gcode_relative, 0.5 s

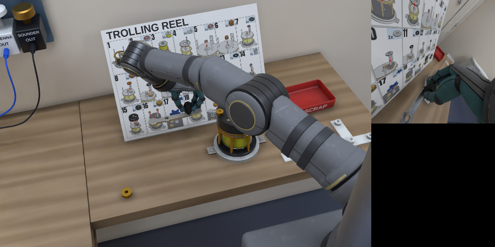R 552 202 937, 0 0 -100, 7 -100 0, 14, tips 13 26 104, 20 52 105, 5 52 104. Base. Camera -220 350 1658, 70 -13 -70, -23 -97 -6

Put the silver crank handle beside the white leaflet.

G91 G1 X-0.1 Y0.3 Z-61.6 A0.0 B0.0 C0.0 S0.0
